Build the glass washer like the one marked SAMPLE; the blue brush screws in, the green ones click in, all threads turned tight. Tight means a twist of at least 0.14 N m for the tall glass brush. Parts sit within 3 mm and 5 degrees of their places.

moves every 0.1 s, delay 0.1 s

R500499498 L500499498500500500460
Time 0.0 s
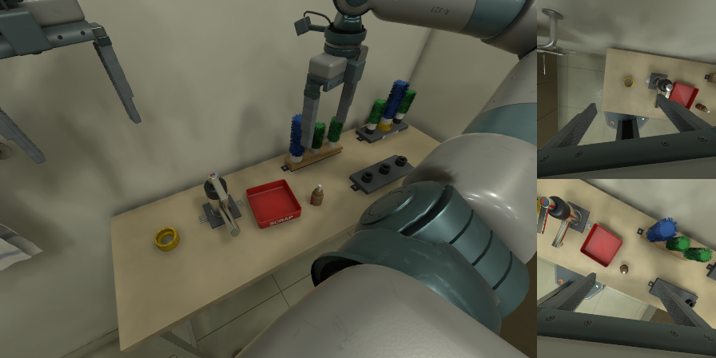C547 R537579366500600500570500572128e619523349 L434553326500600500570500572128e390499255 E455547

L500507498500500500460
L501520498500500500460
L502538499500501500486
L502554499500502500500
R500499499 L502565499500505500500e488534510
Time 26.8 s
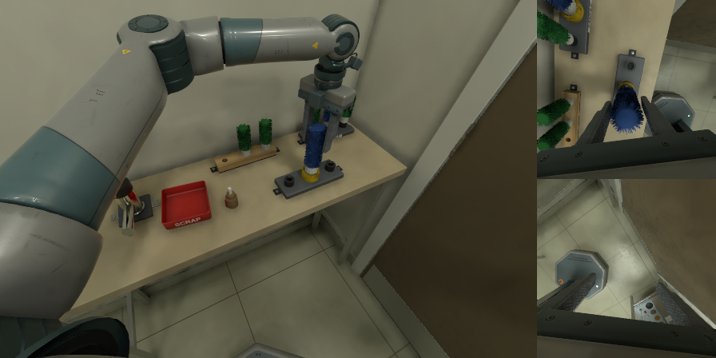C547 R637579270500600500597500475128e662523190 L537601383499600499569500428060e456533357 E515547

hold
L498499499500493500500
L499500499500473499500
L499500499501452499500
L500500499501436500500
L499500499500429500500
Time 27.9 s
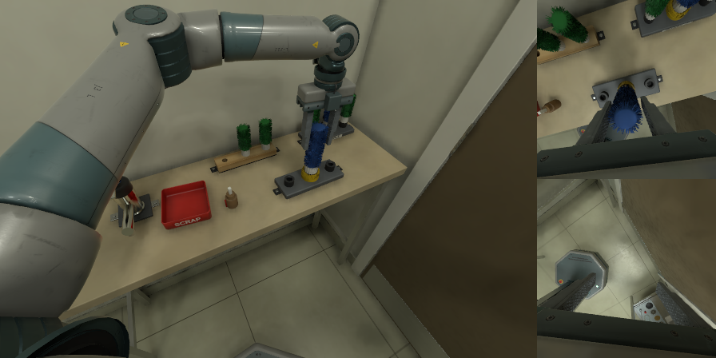C547 R637578270500600500597500475128e662523190 L537602383500600500586501550060e457529356 E515547

L499499499500426499500e502490498
L498499499500426500500
L498499499500426500500
L499499499500426500500
L499499499500426500500
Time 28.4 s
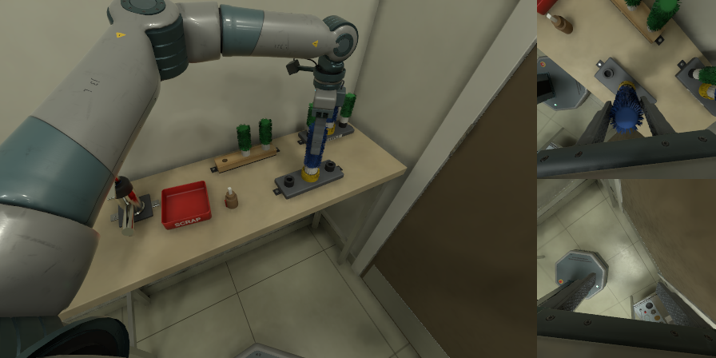C547 R637579270500600500597500475128e662524190 L537602383500600500501500600060e457525355 E515547

L499499499500426500500e506488496
L499498500500427500500
L499499499500427500500
L499499499500426500500
L498499499500426500500
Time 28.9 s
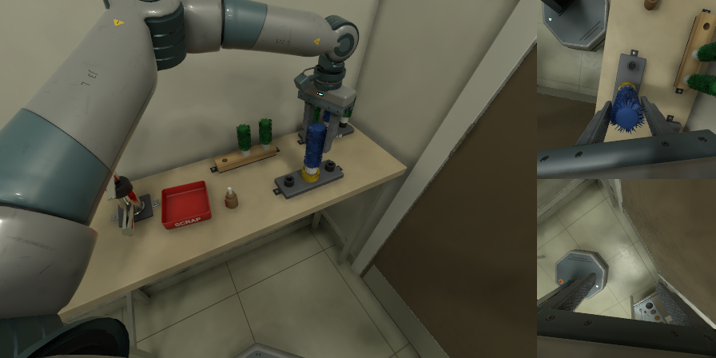C547 R637579270500600500597500475128e662523190 L537602383500600500415500553060e458520354 E515547

L498499499500426500500e508485494
L498499499500426500500
L499498499501426500500
L499499499500426500500
L499499499500426500500
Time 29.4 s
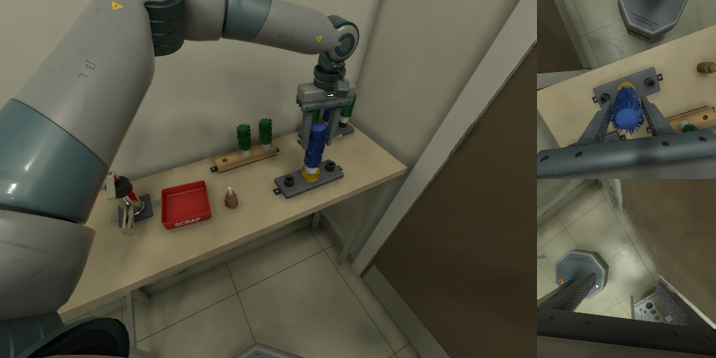C547 R637578270500600500597500475128e662523190 L537602383500600500411500455060e461513351 E515547

L498499500500426500500
L498499500500433500500
L499499499500454500500
L499499499
L499499499500491500500
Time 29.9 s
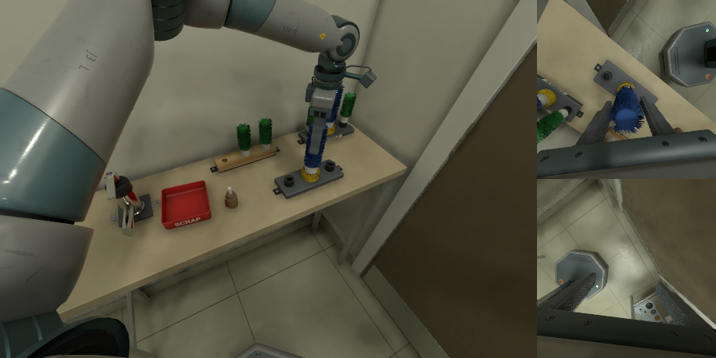C547 R637578270500600500597500475128e662523190 L537602383500600500475500403060e463509349 E515547

L498499499500498500487
hold
L498499499500500500500
hold
L498499499500500500495
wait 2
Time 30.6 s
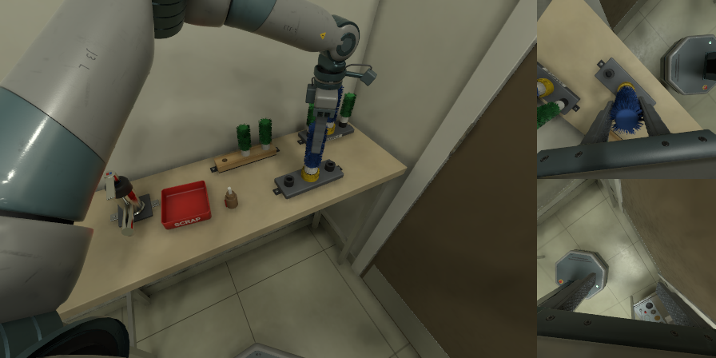C547 R637578270500600500597500475128e662523190 L537602383500600500482500402051e463508349 E515547

L498499499500523500500
L498499499500546500500e498510505
L498499499500565500500
L499499499500572500500
L499499499500574500500
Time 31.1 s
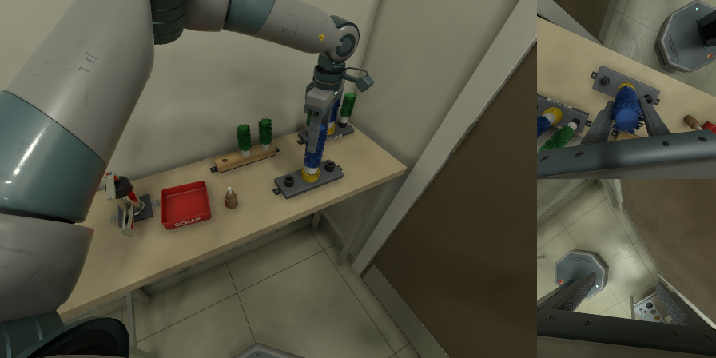C547 R637579270500600500597500475128e662523190 L537602383500600500439500421051e462510350 E515547

L499499500500574500500
L499499500500574500500
L499499500500575500500
L499499500500575500500
L500499500500575500500e498514504
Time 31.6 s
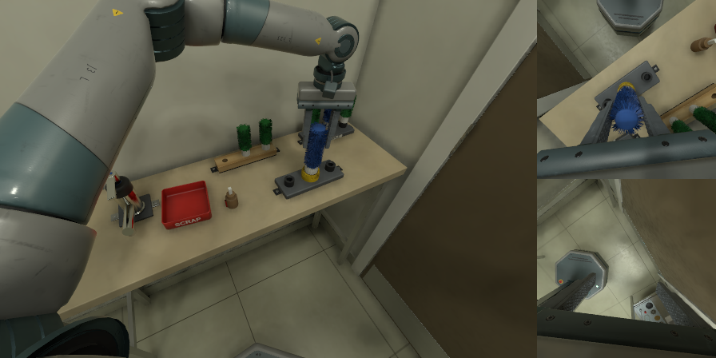C547 R637579271500600500597500475128e662524190 L537602383500600500401500512051e459517353 E515547

L500499500500574500500
L500499500500574500500
L501499500500575500500
L501499499500575500500
L501499499500575500500
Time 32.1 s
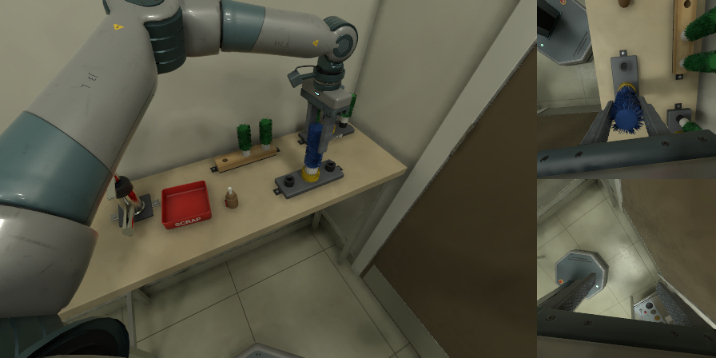C547 R637578271500600500597500475128e662524190 L537602383500600500460500592051e457523355 E515547

L501499499500575500500e502513503
L501499499500575500500
L501499498500575500500
L501499498500574500500
L501499498500574500500e504510502
